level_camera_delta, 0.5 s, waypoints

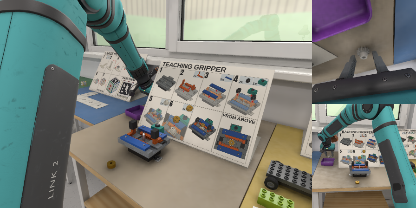R 0 324 889, 38 87 31, -63 0 77, 44. Camera 351, 0 35 94, 100 1 0

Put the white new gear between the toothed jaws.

R500501500500500500456
